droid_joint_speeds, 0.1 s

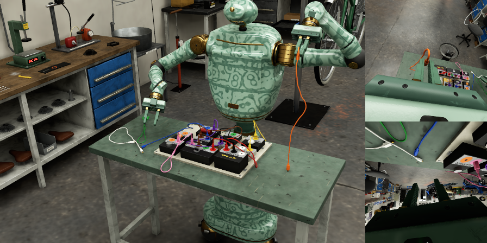R joints 13 61 -27 123 -163 54 7, 487 -289 987, 75 24 -62, -42 89 -17, 40. L joints 115 88 -50 129 137 -121 83, 348 388 1384, 78 -1 -63, 0 -100 2, 11. Torso joints 396. Base. Camera 1938 888 1877, -75 -50 -43, -54 84 -5

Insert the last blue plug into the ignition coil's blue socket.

[-0.56, -0.89, 0.79, -0.36, -0.01, -0.17, -0.34, 0.63, -0.02, 0.02, -0.01, 0.02, -0.03, 0.04, -0.02, 1.00, 0.007, 0.000, 0.000, 0.00]
